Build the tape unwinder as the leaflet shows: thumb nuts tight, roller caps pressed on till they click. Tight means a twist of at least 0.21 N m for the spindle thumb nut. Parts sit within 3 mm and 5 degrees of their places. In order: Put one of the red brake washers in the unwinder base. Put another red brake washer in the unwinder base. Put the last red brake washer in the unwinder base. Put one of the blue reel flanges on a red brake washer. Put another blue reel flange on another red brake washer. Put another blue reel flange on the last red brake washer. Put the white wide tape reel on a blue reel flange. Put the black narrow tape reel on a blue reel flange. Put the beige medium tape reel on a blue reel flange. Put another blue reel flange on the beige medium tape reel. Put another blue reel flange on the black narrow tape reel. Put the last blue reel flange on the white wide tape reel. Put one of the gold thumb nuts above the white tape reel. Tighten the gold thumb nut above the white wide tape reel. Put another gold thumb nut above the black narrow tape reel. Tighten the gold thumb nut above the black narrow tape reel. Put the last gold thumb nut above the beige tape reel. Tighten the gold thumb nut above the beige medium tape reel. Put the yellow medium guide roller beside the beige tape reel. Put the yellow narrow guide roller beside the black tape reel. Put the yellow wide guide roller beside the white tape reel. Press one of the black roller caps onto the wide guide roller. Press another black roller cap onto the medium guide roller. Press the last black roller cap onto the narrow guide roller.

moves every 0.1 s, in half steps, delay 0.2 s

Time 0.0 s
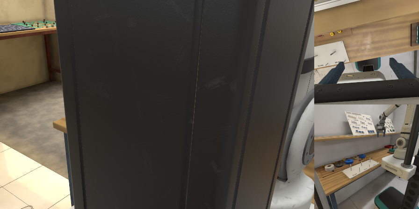C523 R593539392500600500575500434110e532445331

hold
B500500502
B500500506
B500500512
B500500521
B500500530
B500500538
B501500546
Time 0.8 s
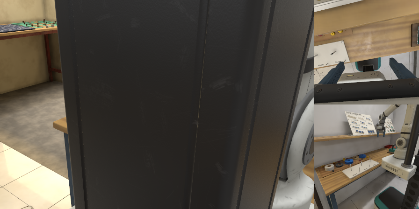C523 R591539393500600500577500436110e532445331

R499500502 B500500554
B500500562
R498500499 B500500569
B501501575
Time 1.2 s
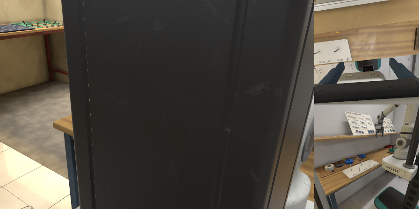C523 R584539399500600500582500443110e531445332

B500500582
B501500590
B501501597
R499500504 B501500604
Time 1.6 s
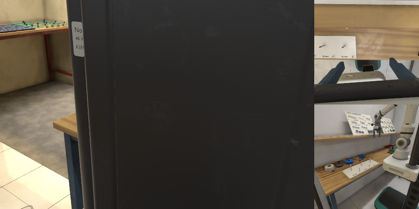C523 R573539406500600500590500456110e530445332

B500500608
B501502612
R498502501500498500500 B501502616
B499500621
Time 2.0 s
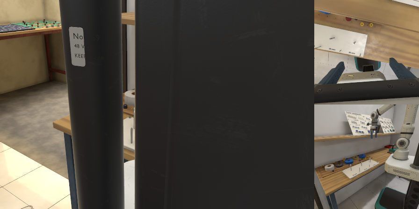C523 R555539414500600500597500475110e528445334

B500502623
R498498499 B503506621
B500501615
B497499614
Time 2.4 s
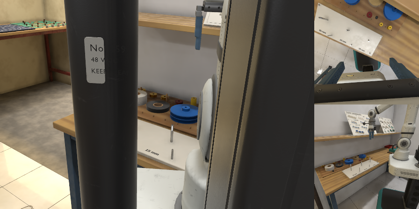C523 R530539419500600501600500502110e525445334

B500504611
B499504613
B496500613
B499504615
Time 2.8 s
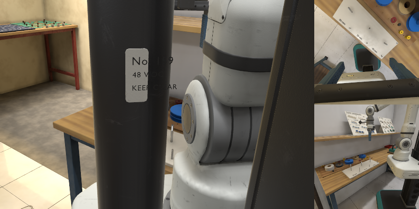C523 R504540418500600500596500527110e524445334

B502508610
B499501601
R521496498 B499501602
B501506595
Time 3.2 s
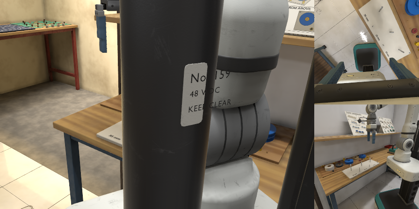C523 R479540408501600500585499552110e522445333

B499502592
B498500592
B500504587
B498503583
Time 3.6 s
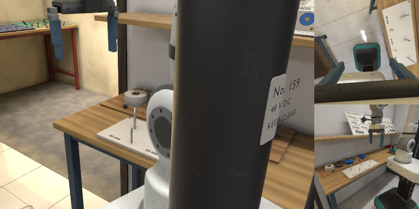C523 R464539396500600500571500571110e520445331

B496500579
B498503576
B498504573
B496501569
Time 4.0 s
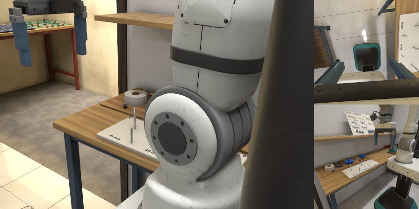C523 R453539383499600500556500583110e518445330

B499503564
R498500499500502500500 B500505557
B499503548
R507498506 B500503542
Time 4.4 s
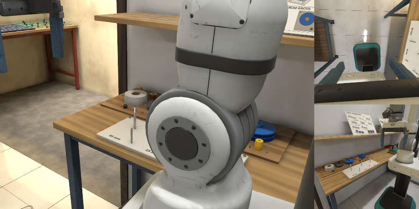C523 R444539371500600500544500590110e518445328

B501504535
B500503529
B499503522
R506498502
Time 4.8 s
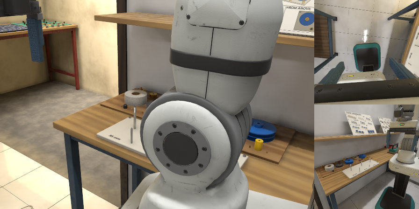C523 R439540364500600500537500593110e517445328

R498500499 B505504510
R499500502 B513504507
B521503502
B529503496
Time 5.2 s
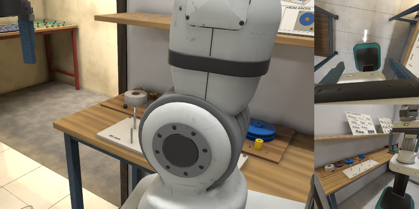C523 R438539362500600500534500594110e515445328

B536502492
B543501490
B548501489
B551500489
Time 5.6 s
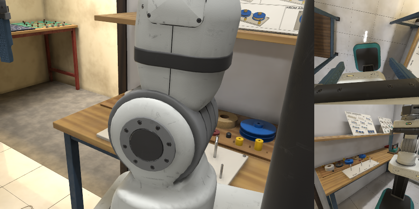C523 R425539364500600500532500595110e502445333

B553500489
B554499489
B553499489
B551499488
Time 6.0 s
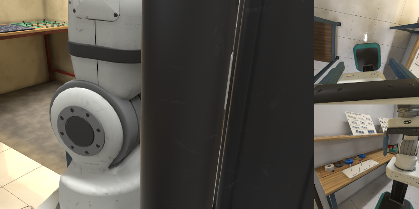C523 R404539371500600500532500595110e481445340

B547498488
B542498488
B536498490
B528497492
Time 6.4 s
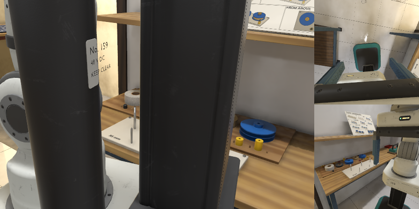C523 R384539379500600500533500594110e462445346

B520497493
B512497495
B504496495
B500496491
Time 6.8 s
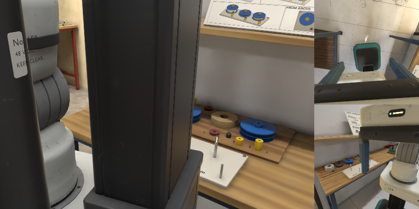C523 R375539383500600500534500594110e453445349

B500496482
B500496470
B499496459
R502500501 B499496447
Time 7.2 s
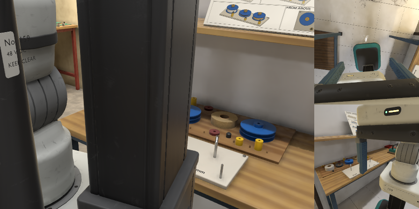C523 R375539385500600500536500593110e453445349

B499496436
B499496424
B499496414
R502500501 B500496404
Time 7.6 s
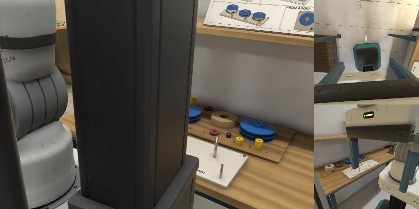C523 R379539394500600500545500589110e453445350

R501500504 B500496396
B498497390
B499495386
R500500500500502500500 B501492385
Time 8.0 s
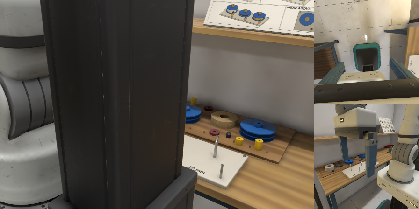C523 R390539409500600500562500579110e454445351

B500495384
B498497384
B500492387
B500492390
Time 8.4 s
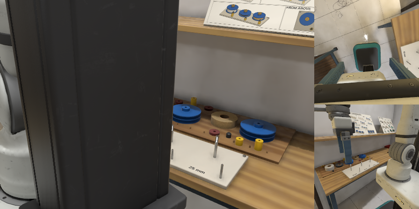C523 R407539424500600500580500560110e455445354

B498496392
B500492395
B502489404
B499493410
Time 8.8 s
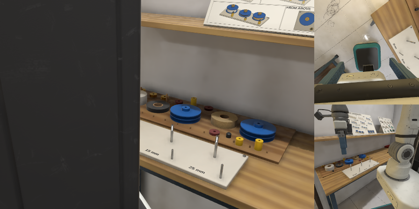C523 R426539433500600501592500539110e457445355

B501492415
B504488431
B501492444
B501492452
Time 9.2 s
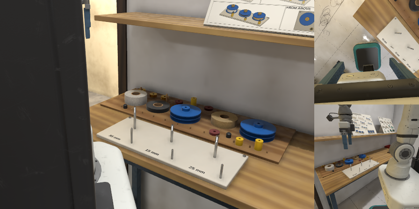C523 R446539440500600501598500519110e458445356

B501490463
R506504508500498500500 B499490471
B499491480
R493496494
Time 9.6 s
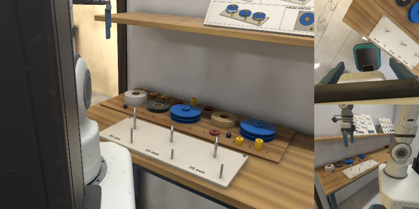C523 R456540443500600500599500510110e459445356

R501500502
hold
hold
hold
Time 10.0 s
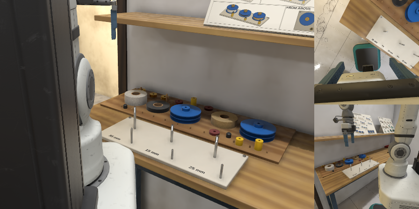C523 R457539442500600500600500509110e459445356

hold
R499500502
hold
hold
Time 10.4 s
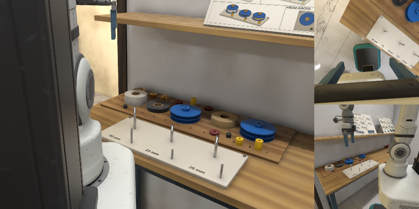C523 R456539442500600501600500509110e459445356

B500500500
hold
R500498500e500510494
Re500520492
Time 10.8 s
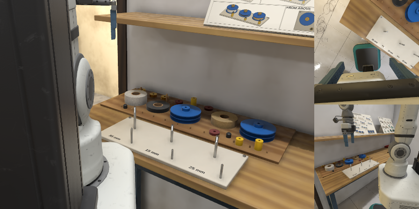C523 R456539442500600501600500509110e459445357

Re501526490
Re501528490
Re501532488
Re501538488
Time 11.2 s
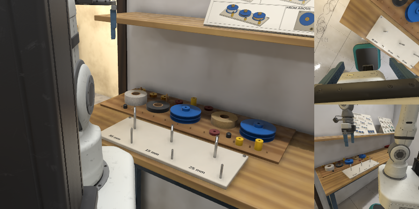C523 R456539442500600501600500509110e459449354

R500498500e501540488
R500498500e501542488
Re501542490
Re500542492
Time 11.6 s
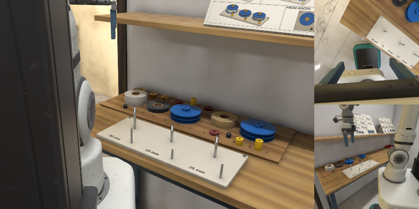C523 R456539442500600501600500509110e459458352

Re500542492
Re500542494
Re500542494
R500500500e499542496
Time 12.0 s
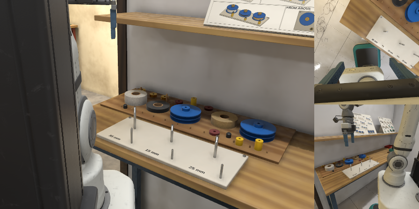C523 R456539442500600501600500509110e459467350

Re501542496
Re501536498
R500500500e501530498
Re500522500
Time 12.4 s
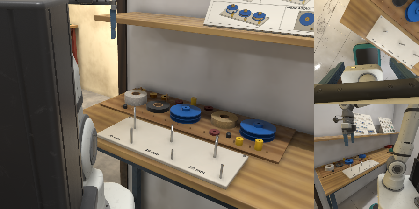C523 R456539442500600501600500509110e459475349

R500502500
Re500510500
hold
hold
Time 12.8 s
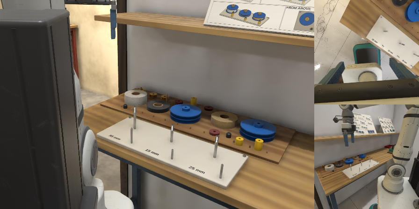C523 R456539442500600501600500509110e459479349

hold
hold
hold
R500506500
R500514500e500514500
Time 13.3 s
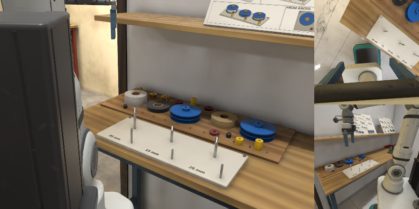C523 R456539442500600501600500509110e459479349

R500524500e500528500
R500532500e500538500
R500540500e500540500
R500550500e500542500
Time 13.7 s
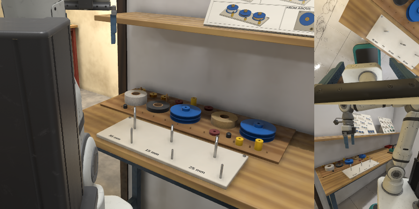C523 R456544442500600501600500509110e459484349

R500556500e500542500
R500548500e500542500
R501542498e500542500
R501540498e500542500
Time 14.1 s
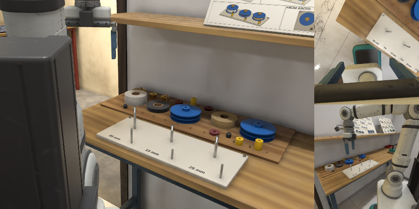C523 R456555442500600501600500509110e459493349

R500540500e500542500
R500542500e500542500
R500540500e500542500
R500542500e500542500
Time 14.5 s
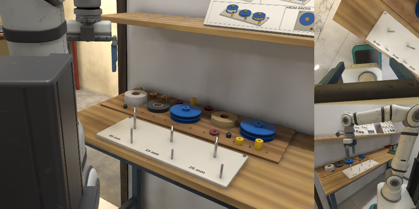C523 R456564442500600501600500509110e459502349

R500540500e500542500
R500544500e500542500
R500540500e500542500
R500542500e500542500
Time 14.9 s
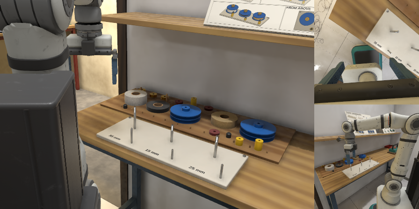C523 R456572442500600501600500509110e459511349

R500542500e500542500
R500540500e500542500
R500542500e500542500
R500542500e500542500
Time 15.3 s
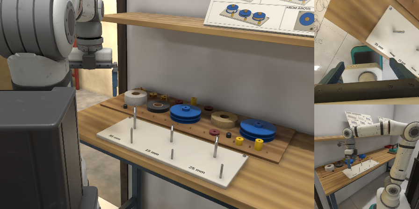C523 R456581442500600501600500509110e459519349

R500542500e500542500
R500540500e500542500
R500542500e500542500
R500540500e500542500
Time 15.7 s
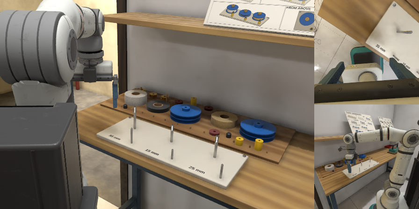C523 R456590442500600501600500509110e459528349

R500536500e500542500
R500530500e500542500
R500520500e500532500
R500510500
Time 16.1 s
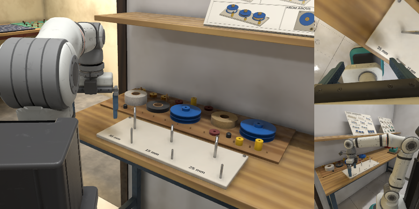C523 R456598442500600500600500509110e459537349

hold
hold
hold
R510500507500504500500
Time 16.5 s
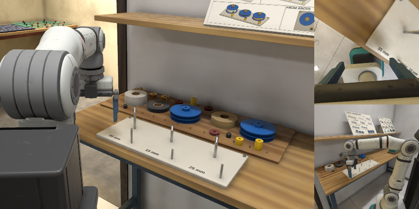C523 R456599442500600501600500509110e459539349

R523498515502508499500
R542498528504512499500
R559500542505518497492
R575504559507524498500
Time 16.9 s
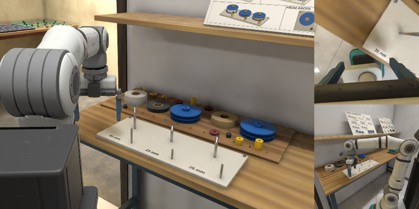C523 R461599445501600502600499504110e458539351

R583506567509528496480
R580510579511528497500
R571514589511524497478
R563518595511522499500
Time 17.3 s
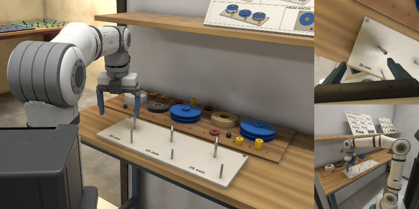C523 R477600459503600508599498485091e459538363

R560520596513522499484
R560522598515522500500
R560524598515522500485
R560522598515522500500
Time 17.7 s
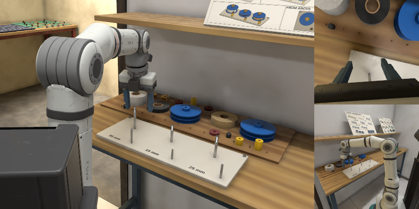C523 R491604478505599515595500469066e463540381

R560516596516522501491
R563506595516522501500
R568502592516522501500
R577504582514522502500
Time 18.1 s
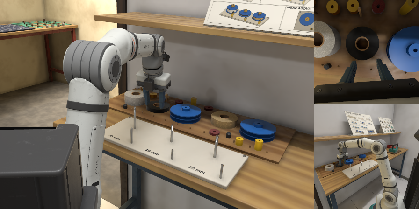C523 R504607498507597524589505454048e470545397

R580506570508520502500
R572504560500518500500
R558502552492516498500
R538498542489514495500
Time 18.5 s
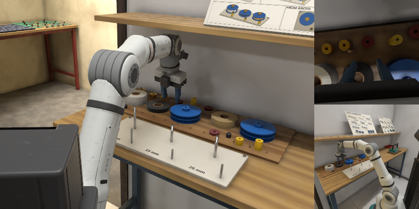C523 R520608514510596527581508442048e479554412

R519500536489512495500
R503502526493508494500
R500508515495506496500
hold
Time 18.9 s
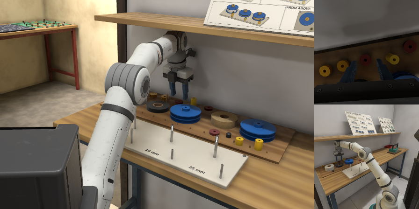C523 R525608521515597519576501435048e483564425

R500504500
hold
hold
R500510500
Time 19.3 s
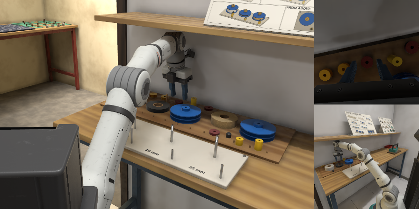C523 R525609522515597518575500434048e483565426

R500520500
R500524500
R500520500501498498500
R500512500
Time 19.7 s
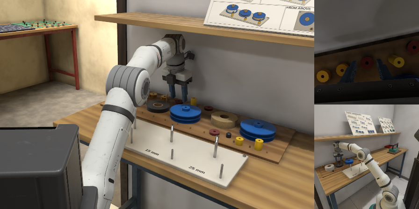C523 R525612522515597518575500434048e482564425

R500504500500500500500
hold
R500500500500500500474
hold
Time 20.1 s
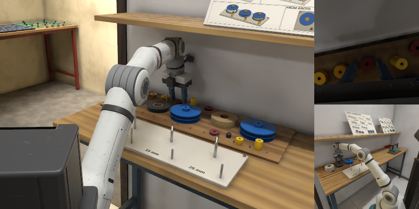C523 R525614522516597518575500434048e482564425

hold
hold
hold
hold
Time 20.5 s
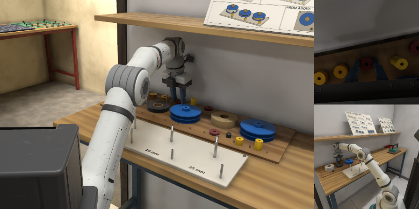C523 R525614522516597518576500434033e482564425

R501498498
R501488498
R498476493502500499500
R490468478508500494500
R476466460514500487500
